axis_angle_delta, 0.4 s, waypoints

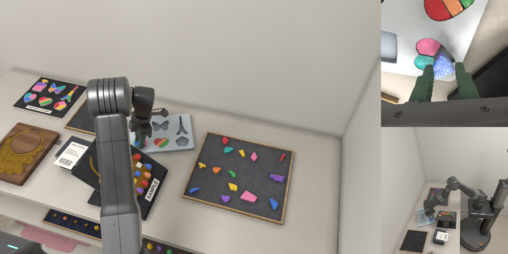R 610 223 45, -14 16 -98, -75 -66 0, 29. Base. Camera -178 -249 1084, 65 21 -73, 29 -96 -2

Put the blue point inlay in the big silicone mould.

position: 0.0 0.1 -1.2; rotation: -0.47 0.12 -0.88 0.3; gripper: 2.5
base: 0.0 0.0 0.0
